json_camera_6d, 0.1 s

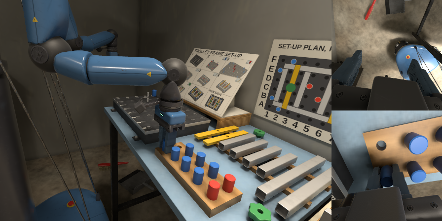R 1 109 553, -8 94 34, 50 34 -79, 24. L -367 -274 1231, -9 94 34, 55 33 -77, 94. Base. Camera 331, 9 -94 -34
{"right": {"position": [0.001, 0.109, 0.553], "rotation": [0.859, -0.106, 0.500, 0.504, 0.337, -0.795], "gripper": 0.024}, "left": {"position": [-0.367, -0.274, 1.231], "rotation": [0.830, -0.120, 0.544, 0.550, 0.333, -0.766], "gripper": 0.094}, "base": [0.000, 0.000, 0.000]}

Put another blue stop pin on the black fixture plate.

{"right": {"position": [0.003, 0.097, 0.549], "rotation": [0.859, -0.106, 0.500, 0.504, 0.338, -0.795], "gripper": 0.013}, "left": {"position": [-0.366, -0.274, 1.231], "rotation": [0.830, -0.120, 0.544, 0.550, 0.333, -0.766], "gripper": 0.094}, "base": [0.000, 0.000, 0.000]}
